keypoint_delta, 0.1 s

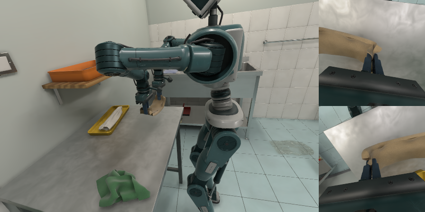R -37 372 924, -7 100 -3, -38 -6 -92, 4. L -111 374 742, -3 100 7, -39 5 -92, 6. Base. Camera 1330, -4 42 91, 99 10 0

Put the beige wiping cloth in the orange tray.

R495471502489500498493500506 L497470501495499506490500498
